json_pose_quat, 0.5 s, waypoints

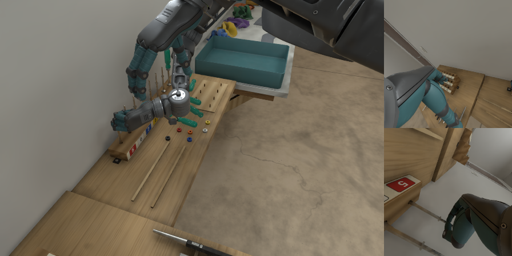R 539 -304 149, 54 -83 -12, 84 54 1, 0, tips 18 38 106, 19 53 108, 7 44 63, -10 42 56. L 514 -7 422, 0 0 -100, -100 0 0, 96, tips 15 12 123, 21 -106 124, 4 -106 125, -13 -107 122. Base. Camera 733 369 667, -46 -60 -65, -79 61 0
{"right": {"position": [0.539, -0.304, 0.149], "rotation": [0.582, 0.360, 0.657, -0.315], "gripper": 0.000, "thumb": [0.018, 0.038, 0.106], "index": [0.019, 0.053, 0.108], "middle": [0.007, 0.044, 0.063], "ring": [-0.010, 0.042, 0.056]}, "left": {"position": [0.514, -0.007, 0.422], "rotation": [0.000, 0.707, -0.707, 0.000], "gripper": 0.096, "thumb": [0.015, 0.012, 0.123], "index": [0.021, -0.106, 0.124], "middle": [0.004, -0.106, 0.125], "ring": [-0.013, -0.107, 0.122]}, "base": [0.000, 0.000, 0.000]}

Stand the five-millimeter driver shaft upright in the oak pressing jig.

{"right": {"position": [0.540, -0.304, 0.139], "thumb": [0.018, 0.043, 0.103], "index": [0.020, 0.047, 0.105]}}
